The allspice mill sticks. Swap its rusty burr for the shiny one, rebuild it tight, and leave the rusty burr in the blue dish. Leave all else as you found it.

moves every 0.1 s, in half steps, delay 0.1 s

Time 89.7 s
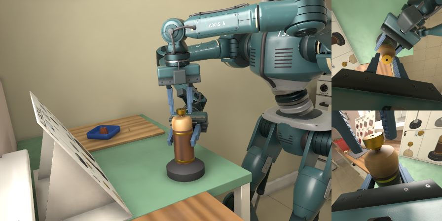C515 R503571432468526409406500534056e501522545 L506552439500600500597500524038e579492419

hold
L500500500500496500500
hold
hold
L500500500500500500474
hold
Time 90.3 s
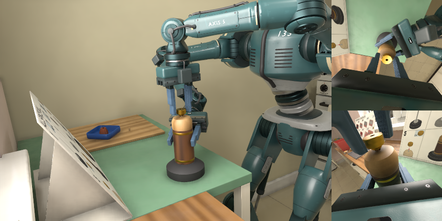C515 R503571432468526409406500534056e501522545 L506552439500600500590500543038e579492419

hold
hold
L499500498500508500500
L499500498500550500500
L499500498500594500500e498510496
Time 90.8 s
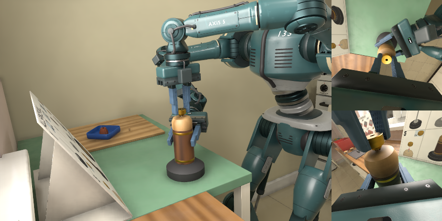C515 R503571432468526409406500534056e501522545 L506552439500600500593500537026e579493418

L499500498500614500500
L497500499500618500500e498512496
L497500499501620502500
L497500499501620502500e498510496
L497500499500618500500
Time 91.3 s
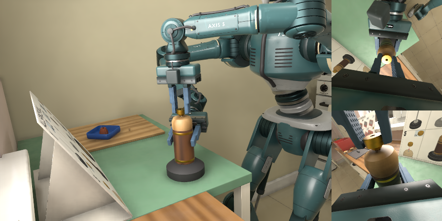C515 R503571432467526409406500534056e501522545 L507552439500600500570500428026e579496417

L497500499501618502500
L497500499501620502500e499506498
L497500499501618502500
L497500499501620502500
L497500499501618502500e497506499
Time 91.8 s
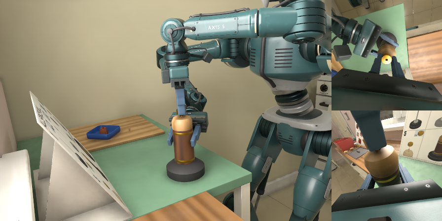C515 R503571432467526409406500534056e501522545 L507552439501600500477500403026e578499417

L497500499501620502500
L497500499500618500500
L498500501500618500500e497510499
L498500501501618502500
L498500501501618502500e499504498
